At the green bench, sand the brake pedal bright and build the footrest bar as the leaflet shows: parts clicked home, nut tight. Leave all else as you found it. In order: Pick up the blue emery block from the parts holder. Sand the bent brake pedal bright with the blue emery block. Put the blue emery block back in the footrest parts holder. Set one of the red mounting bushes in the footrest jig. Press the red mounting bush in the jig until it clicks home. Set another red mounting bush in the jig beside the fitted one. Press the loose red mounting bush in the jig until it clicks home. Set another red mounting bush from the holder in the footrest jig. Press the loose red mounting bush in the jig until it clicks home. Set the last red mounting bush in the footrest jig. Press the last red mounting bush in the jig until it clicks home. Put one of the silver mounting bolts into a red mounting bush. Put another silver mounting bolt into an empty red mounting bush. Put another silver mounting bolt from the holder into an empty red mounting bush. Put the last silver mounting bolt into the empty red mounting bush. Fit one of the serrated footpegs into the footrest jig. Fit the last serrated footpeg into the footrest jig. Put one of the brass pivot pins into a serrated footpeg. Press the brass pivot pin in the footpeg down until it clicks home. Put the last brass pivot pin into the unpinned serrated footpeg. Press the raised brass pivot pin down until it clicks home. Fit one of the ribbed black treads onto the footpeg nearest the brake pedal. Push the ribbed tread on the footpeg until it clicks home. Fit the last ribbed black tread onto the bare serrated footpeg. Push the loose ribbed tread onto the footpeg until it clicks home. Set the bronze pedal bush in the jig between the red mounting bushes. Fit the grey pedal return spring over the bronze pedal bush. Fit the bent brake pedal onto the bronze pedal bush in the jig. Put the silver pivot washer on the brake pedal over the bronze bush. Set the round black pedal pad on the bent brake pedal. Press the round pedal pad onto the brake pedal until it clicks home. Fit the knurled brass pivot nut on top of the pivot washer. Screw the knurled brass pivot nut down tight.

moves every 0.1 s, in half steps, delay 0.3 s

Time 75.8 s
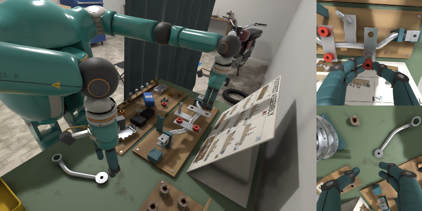C535 R474595320500600500448500586043t500469646i512529646m488529647e403522303 L558596394499600500556500583015t500515645i512483646m488483647e508544449

hold
hold
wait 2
L498514506498500499500
L499530510496500501500
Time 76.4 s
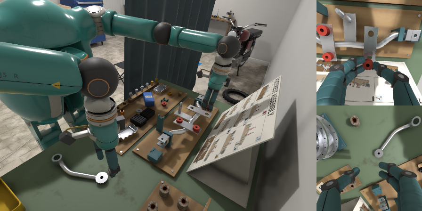C535 R474595320500600500448500586043t500469646i512529646m488529647e403522303 L558596394500600500556500583015t500515645i512483646m488483647e508544450

L502532507
L504524499
L503516495
L501512496
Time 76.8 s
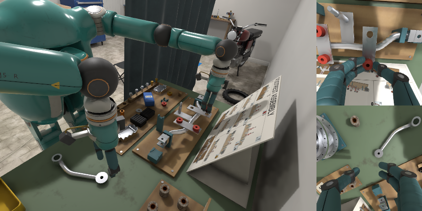C535 R474595320500600500448500586043t500469646i512529646m488529647e403523303 L558600396500600498556502583015t500515645i512483646m488483647e508546453

L500506500
hold
hold
hold
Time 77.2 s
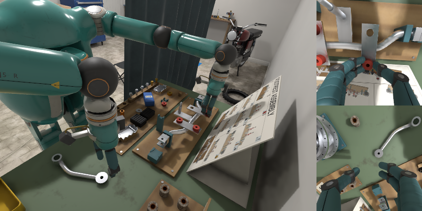C535 R474595320501600500448500586043t500469646i512529646m488529647e403522303 L559603395500600498556502583015t500515645i512483646m488483647e508548452

L500500500t500489495i500509497m500511496
L500496500t500496499i500503499m500504499
L500496500t500501500i500499500m500499500
L500494500t500502500i500498500m500498500
L500490500t500503500i500497500m500497500
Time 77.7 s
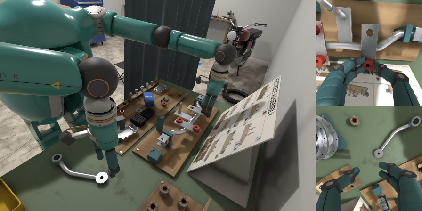C535 R474595320500600500448500586043t500469646i512529646m488529647e403523303 L559603395500600498556502583015t500515645i512483646m488483647e508548452

L498486499502500499500t500503500i500496500m500496500
L499488498t500506500i500494500m500495500
L499492498502500501500i500497500m500496499
Lm500498499
